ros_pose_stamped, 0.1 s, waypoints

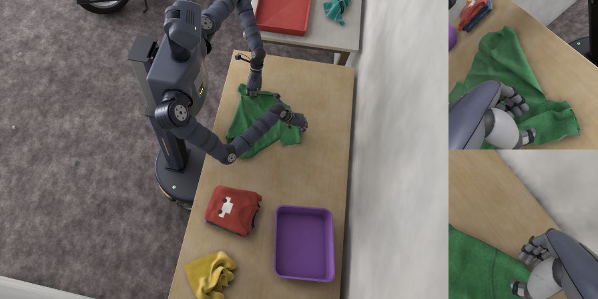R 566 83 815, 4 1 -100, 92 38 4, 33, tips 15 23 124, 21 71 125, 4 71 125, -13 72 121, -27 73 109. L 301 249 813, 0 14 -99, -1 99 14, 28, tips 15 -25 124, 21 -68 125, 4 -68 125, -13 -68 122, -27 -71 109. Base. Camera 469 -887 2382, -13 43 -89, 97 24 -2
right_pose: {position: {x: 0.5660, y: 0.0832, z: 0.8153}, orientation: {x: 0.556, y: 0.831, z: 0.017, w: 0.015}}
right_gripper: {position: 0.0330}
right_thumb: {thumb_x: 0.0147, thumb_y: 0.0226, thumb_z: 0.1241}
right_index: {index_x: 0.0211, index_y: 0.0708, index_z: 0.1251}
right_middle: {middle_x: 0.0041, middle_y: 0.0705, middle_z: 0.1251}
right_ring: {ring_x: -0.0127, ring_y: 0.0717, ring_z: 0.1214}
right_little: {little_x: -0.0274, little_y: 0.0733, little_z: 0.1091}
left_pose: {position: {x: 0.3010, y: 0.2489, z: 0.8130}, orientation: {x: 0.006, y: -0.998, z: -0.069, w: 0.002}}
left_gripper: {position: 0.0278}
left_thumb: {thumb_x: 0.0153, thumb_y: -0.0253, thumb_z: 0.1244}
left_index: {index_x: 0.0207, index_y: -0.0681, index_z: 0.1250}
left_middle: {middle_x: 0.0042, middle_y: -0.0680, middle_z: 0.1251}
left_ring: {ring_x: -0.0126, ring_y: -0.0683, ring_z: 0.1220}
left_little: {little_x: -0.0274, little_y: -0.0707, little_z: 0.1089}
base: {forward: 0.0000, left: 0.0000, turn_left: 0.000}

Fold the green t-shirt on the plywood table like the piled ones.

right_pose: {position: {x: 0.5660, y: 0.0832, z: 0.8013}, orientation: {x: 0.556, y: 0.831, z: 0.017, w: 0.015}}
right_gripper: {position: 0.0328}
right_thumb: {thumb_x: 0.0145, thumb_y: 0.0227, thumb_z: 0.1238}
right_index: {index_x: 0.0211, index_y: 0.0710, index_z: 0.1251}
right_ring: {ring_x: -0.0128, ring_y: 0.0716, ring_z: 0.1214}
right_little: {little_x: -0.0270, little_y: 0.0738, little_z: 0.1091}
left_pose: {position: {x: 0.3049, y: 0.2498, z: 0.8030}, orientation: {x: 0.006, y: -0.998, z: -0.069, w: 0.002}}
left_gripper: {position: 0.0273}
left_thumb: {thumb_x: 0.0154, thumb_y: -0.0260, thumb_z: 0.1236}
left_index: {index_x: 0.0207, index_y: -0.0682, index_z: 0.1250}
left_middle: {middle_x: 0.0042, middle_y: -0.0681, middle_z: 0.1250}
left_ring: {ring_x: -0.0126, ring_y: -0.0682, ring_z: 0.1220}
left_little: {little_x: -0.0274, little_y: -0.0706, little_z: 0.1089}
